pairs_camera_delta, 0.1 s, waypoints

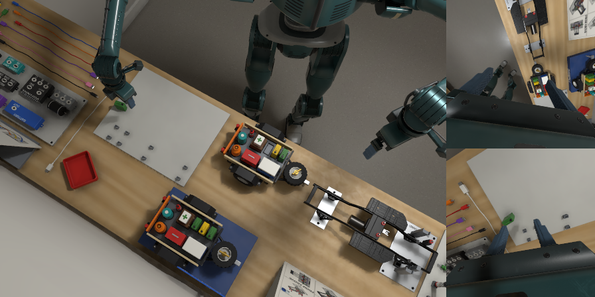R -323 -163 1318, 0 31 95, 75 62 -21, 54. L 397 -13 955, 1 32 95, -89 43 -14, 110. Base. Camera 2172, 0 -32 -95

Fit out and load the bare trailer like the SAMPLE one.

R: position x=-38 y=-2 z=+54 rotation rx=-0.3 ry=-2.2 rz=-6.1 | L: position x=+0 y=+0 z=+0 | base forward=+0 left=-1 turn_left=+0.0
